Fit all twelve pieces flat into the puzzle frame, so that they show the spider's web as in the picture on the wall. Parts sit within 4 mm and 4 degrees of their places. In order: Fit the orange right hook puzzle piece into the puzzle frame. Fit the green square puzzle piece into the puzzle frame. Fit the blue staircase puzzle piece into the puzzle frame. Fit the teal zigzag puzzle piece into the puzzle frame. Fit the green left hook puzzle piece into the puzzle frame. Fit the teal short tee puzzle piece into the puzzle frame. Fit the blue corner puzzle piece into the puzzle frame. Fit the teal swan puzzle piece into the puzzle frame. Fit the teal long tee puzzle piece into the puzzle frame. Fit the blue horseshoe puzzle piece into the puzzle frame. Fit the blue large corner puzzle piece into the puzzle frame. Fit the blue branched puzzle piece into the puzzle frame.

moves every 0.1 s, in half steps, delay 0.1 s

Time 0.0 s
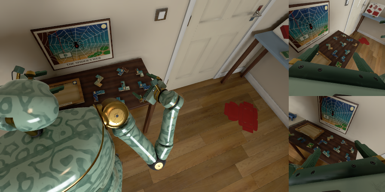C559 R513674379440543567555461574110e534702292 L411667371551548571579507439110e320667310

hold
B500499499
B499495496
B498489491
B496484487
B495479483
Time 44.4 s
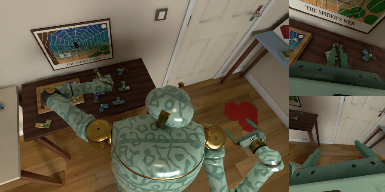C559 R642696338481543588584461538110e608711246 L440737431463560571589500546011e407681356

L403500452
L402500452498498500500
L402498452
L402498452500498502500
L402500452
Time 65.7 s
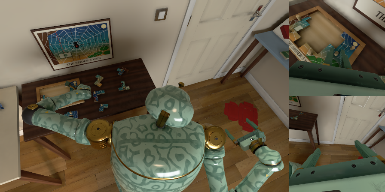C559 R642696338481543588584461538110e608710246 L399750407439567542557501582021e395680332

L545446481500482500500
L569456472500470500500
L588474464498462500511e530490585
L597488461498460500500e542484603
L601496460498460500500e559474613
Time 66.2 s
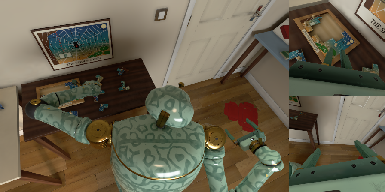C559 R642696337481543588584461537110e608710246 L413739401432568529540500592033e399678341

L603500460498458500500e577458619
L603500458498458500500
L593508460499460502500
L583518463500462502500
L565530471500472500500
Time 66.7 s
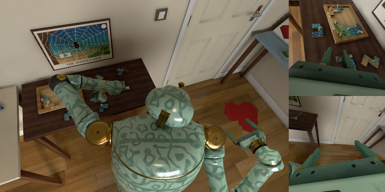C559 R642696338481543588584461537110e608711246 L440739391426567503504500600032e420668370

L543538481498482499500
L520536489
L507526496500496498500e503526503
L501512498
hold
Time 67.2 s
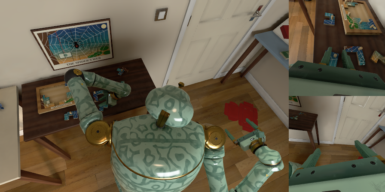C559 R642696338481543588584461538110e608711246 L450747386426567492489501599032e431671378

hold
L500500500
hold
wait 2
L500508500
L500516500500502500500
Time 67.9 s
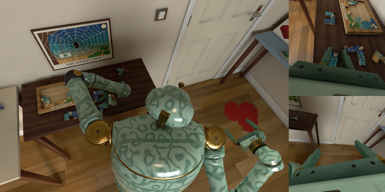C559 R642696338481543588584461538110e608711246 L450748386427567492489501599032e431672378

L500522500
L500522500
L500518500
L500510500
L500504500
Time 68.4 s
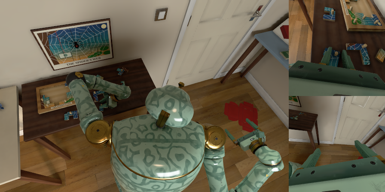C559 R642696338481543588584461538110e608711246 L450753386426567492490501599032e431676378

L502502500
hold
hold
L500500498500500500468
hold
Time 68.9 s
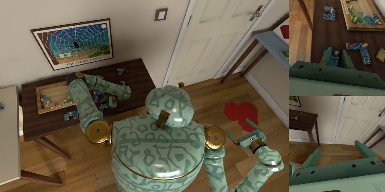C559 R642696338481543588584461538110e608711246 L450754386427567492490501600030e432677379

hold
hold
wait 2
L498486500
L496470501500502500500
L487448505500508500500
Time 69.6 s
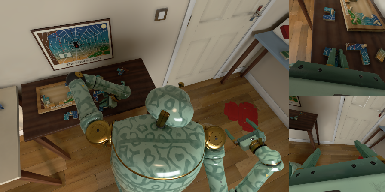C559 R642696338481543588584461538110e608711246 L450752386427568492490501600011e431676378

L472436511500516500500e467458475
L445442526500530500500e434478451
L421456540500542500500e409508424
L411476547500550500500
L408490546502552501500
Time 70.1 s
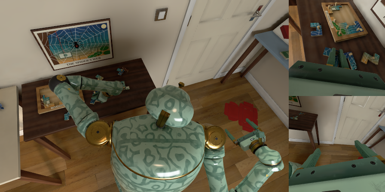C559 R642696338481543588584461538110e608711246 L436738393428569511516501599011e417670367

L406496544503552503500
L404496547502552501500
L405496549502554501500
L407496548502556501500
L408498546502556501500
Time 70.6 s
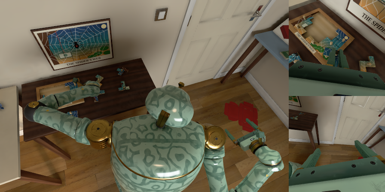C559 R642696338481543588584461538110e608711246 L411738406441569543560501580011e397679335

L412500545502554500500
L421508540502548500500
L432518533502540501500
L453530520502528501500
L472536511502516501500
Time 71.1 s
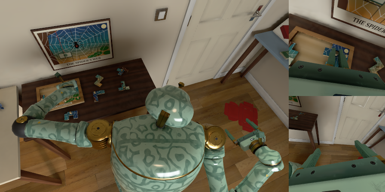C559 R642696338481543588584461538110e608711246 L390741417464569563588501548011e393677317

L487530505
L496522501500502500500
L500512498
hold
L500500500
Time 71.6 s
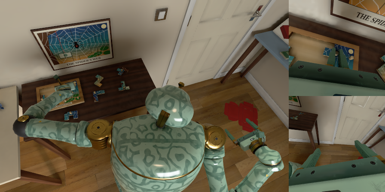C559 R642696338481543588584461538110e608710246 L388748418467568566590501544011e393678318

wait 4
L500500500
L500502502
L500506502
L500508500
L500508500
L500508500
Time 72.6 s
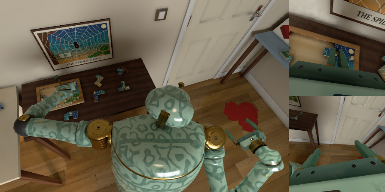C559 R642696338481543588584461538110e608710246 L388749418467568566590501544011e393679319

L500506500
L502506500
L502504500
L500502500
hold
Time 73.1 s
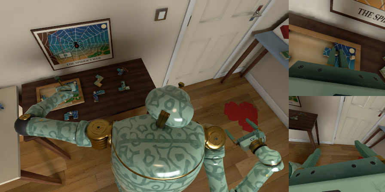C559 R642696338481543588584461538110e608710246 L388751418467568566590501544011e393679320

hold
L500500500500500500510
hold
hold
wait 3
L500488500
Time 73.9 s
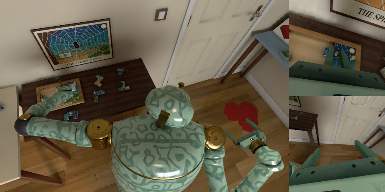C559 R642696338481543588584461538110e608710246 L388751418467568566590501544021e393679320

L504472501500498500500
L516456504500490500500
L530448513500480500500
L553456524502468501500
L572470532503458503511e520502598
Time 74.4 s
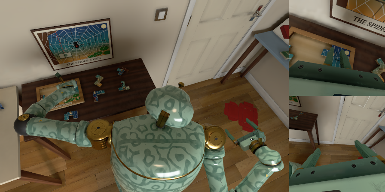C559 R642696337481543588584461537110e608710246 L392742420462568563586501551021e393678321

L579482536503452503500e535502625
L581492535503448503500e550504636
L582500533503448503500
L582498533501450504500
L585500534501450504500
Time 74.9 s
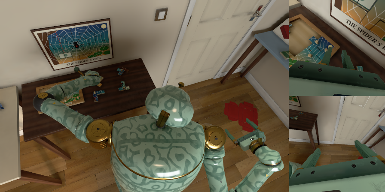C559 R642696338481543588584461537110e608711246 L412738428437565543557500582032e404680351

L585504534501450504500
L576512531501454504500
L568520526501460504500
L549530516500472502500
L531536509500484500500
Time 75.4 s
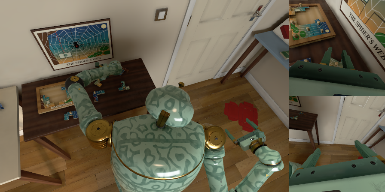C559 R642696338481543588584461537110e608711246 L433741437422562512516501599032e431683378

L514530505500492500500
L504522501
L500510500
hold
hold
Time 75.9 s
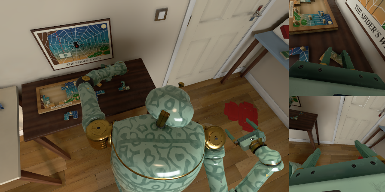C559 R642696338481543588584461538110e608711246 L437748438421562506508501600032e440688381

hold
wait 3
L500508500
L500516500500502500500
L500522500
L500522498
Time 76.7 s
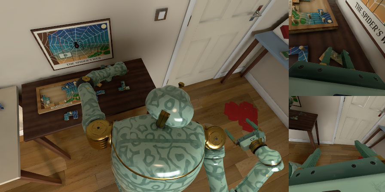C559 R642696338481543588584461538110e608711246 L437750439422562506509501600032e440689381

L501518498
L500508500
L500504500
hold
hold
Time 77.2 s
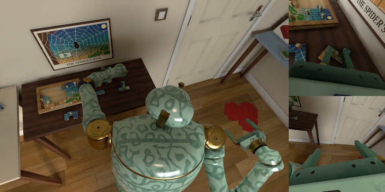C559 R642696338481543588584461538110e608711246 L437754438422562507509501600032e441691381

L500500500500500500468
hold
hold
hold
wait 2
L500486498
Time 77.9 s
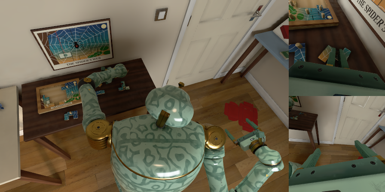C559 R642696338481543588584461538110e608711246 L437754439422562507509501600011e441691381

L497468497
L487448489500504500500
L474434478500510500500e446450481
L451438461500518500500
L433456445500524500500
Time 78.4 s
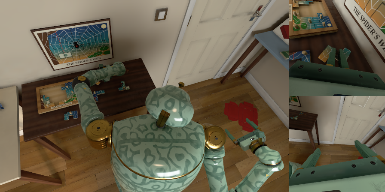C559 R642696338481543588584461538110e608711246 L434744436422562510513500599011e433684379

L420476437498526500500
L418488434498528500500
L417496432500530500500
L419500434500528500500
L418500434500528502500
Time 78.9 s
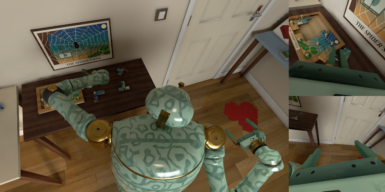C559 R642696338481543588584461538110e608711246 L414737420428562529538501592011e406680355

L419498434500530502500
L421500433500530500500
L422502435500530500500
L430510443500526500500
L443520452500522500500
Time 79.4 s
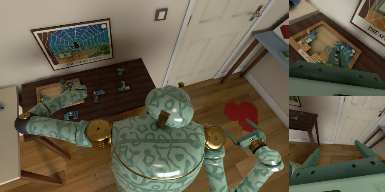C559 R642696337481543588584461538110e608710246 L392738402438562548562501579011e393678317

L459532467500516500500
L476538479500510500500
L489532490
L497522497
L500512500
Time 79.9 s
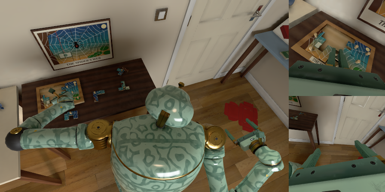C559 R642696338481543588584461538110e608710246 L382746394445562556572501570011e393676304

hold
hold
hold
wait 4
L500502500
L500506500
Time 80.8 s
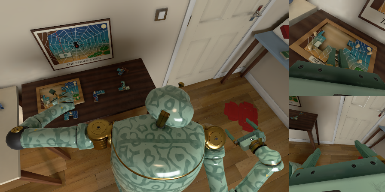C559 R642696338481543588584461538110e608710246 L382747394445562555571501570011e393676304

L500508500
L502508500
L502508500502502500500
L502508500
L501508498
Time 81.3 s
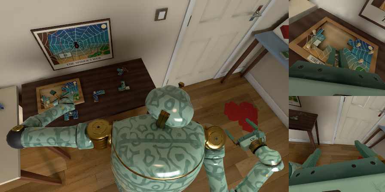C559 R642696338481543588584461538110e608710246 L383750394445562556572501570011e393677306

hold
hold
L502500500500500498510
hold
L500500500
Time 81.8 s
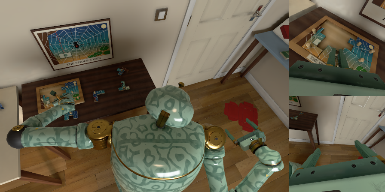C559 R642696338481543588584461538110e608710246 L383751394446562556572500569020e393677306

hold
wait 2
L502484500e501502489
L506466500500498500500e500500484
L525452508500492500500e500500502
L549446515500486500500e499504529
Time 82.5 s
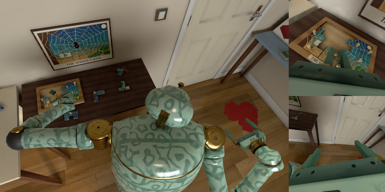C559 R642696338481543588584461537110e608711246 L383747394446563556572500570021e393677304

L576458524498478499500
L594476530498472499511
L603490532498470499500
L605496531498468499500e532506653
L605500531498468499500
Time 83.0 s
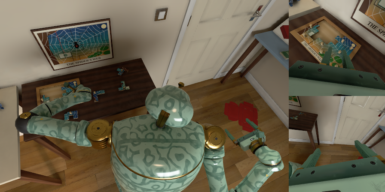C559 R642696338481543588584461537110e608711246 L404738400436564543556500583032e394679326

L605498533500468498500
L607500531499468496500
L609500531499468496500e597476630
L607500531498468499500
L605500531498468499500
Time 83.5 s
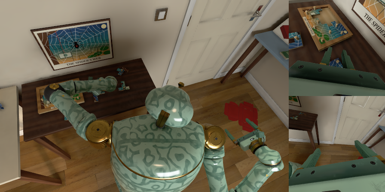C559 R642696338481543588584461537110e608711246 L433738409428566522529500596032e413677364

L609500531499468496500
L606500529499470496500
L608498529499470496500
L606502527501470496500e617502539
L602508528501470496500e614516527
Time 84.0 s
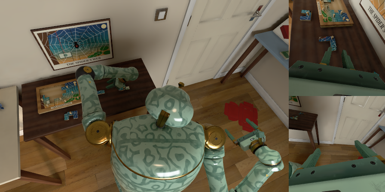C559 R642696338481543588584461537110e608711246 L462738417426567499499501600032e446670385

L591518527501474496500e605526517
L571530521501480496500e587538509
L547540513500488498500
L520536505
L504528501502500500500
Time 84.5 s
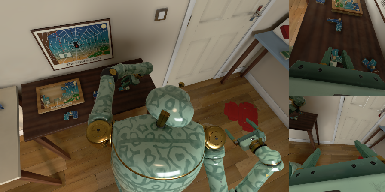C559 R642696338481543588584461537110e608711246 L484744424429568483477501597032e473678389

L498516500
hold
hold
hold
hold
hold
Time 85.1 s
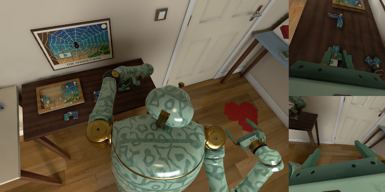C559 R642696338481543588584461538110e608711246 L485748424429569483477500597032e474681389

hold
L500508498
L500516498
L500522500500502498500
L502522500
L500516498
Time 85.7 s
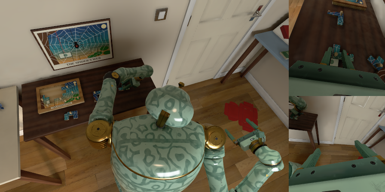C559 R642696338481543588584461538110e608711246 L485752424430569484478500597032e474684389

L500510498
L500504500
L500502500
hold
hold
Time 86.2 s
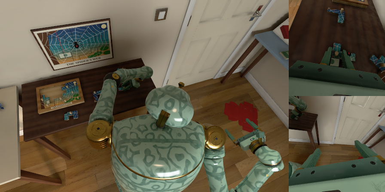C559 R642696338481543588584461538110e608711246 L485754424430569484478500597032e475686388

L500498500500500500468
hold
hold
hold
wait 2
L500484498
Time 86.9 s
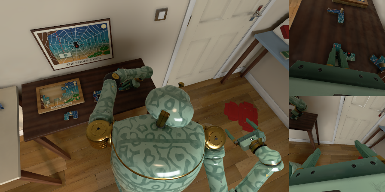C559 R642696338481543588584461538110e608711246 L485754424430569484478500597010e475686388

L495466497500502500500
L480446495500506500500
L463434491500512500500
L435440485498522500500
L412460479498530500500e388466483
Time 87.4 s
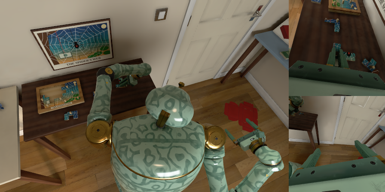C559 R642696338481543588584461538110e608711246 L479741422429570490485500599010e467676389

L397476474500534500500e373486470
L392490473500536502500e370504456
L395496475499536502500
L395500477498536500500
L395500475500538500500
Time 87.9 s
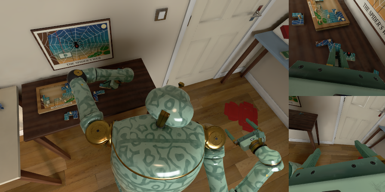C559 R642696338481543588584461538110e608711246 L451737416430570513519501598010e433673380

L397500474500536502500
L397500474500536502500
L397500476500536500500
L397498476502536500500
L397496476502538501500
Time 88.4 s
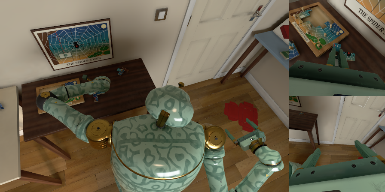C559 R642696338481543588584461538110e608711246 L423738409438570536551501586010e403681350

L399496476500538502500
L397498476500538500500
L399500476502538500500
L401500475502538500500
L399500474500538500500
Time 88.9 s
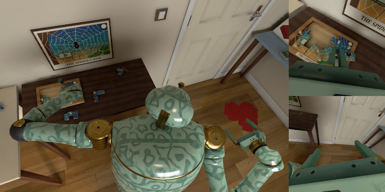C559 R642696338481543588584461538110e608711246 L395737403454570555577501563010e393677313

L401502475500536500500e509486421
L410512477500532498500
L423522482501528498500
L445530487502520500500
L465536492502510501500
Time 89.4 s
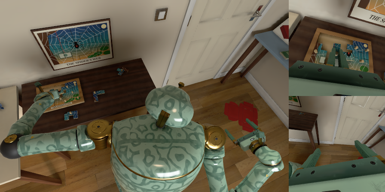C559 R642696337481543588584461538110e608711246 L371741396473570566593501537010e394672295

L483534498500504500500
L496524499
L502512500
L502504500500500500500
L500500500
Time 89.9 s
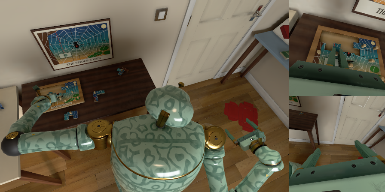C559 R642696338481543588584461538110e608711246 L368747396475570567594501534010e394672298

hold
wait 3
L500500500500502500500
L500502500
L500504500500502500500
L500508500
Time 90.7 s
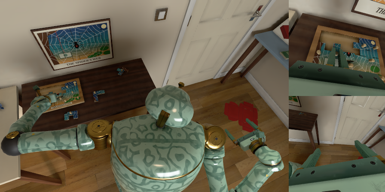C559 R642696338481543588584461538110e608711246 L368748396476570567594501533010e394672298

L500508500
L500508500
L501508498
L501506498
L501504498
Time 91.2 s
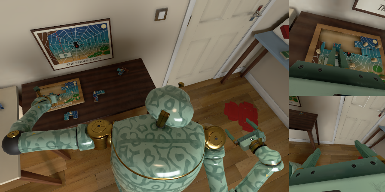C559 R642696338481543588584461538110e608711246 L368750396476570567595501533010e393673299

hold
L500500500
hold
hold
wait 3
L500500500500500500511
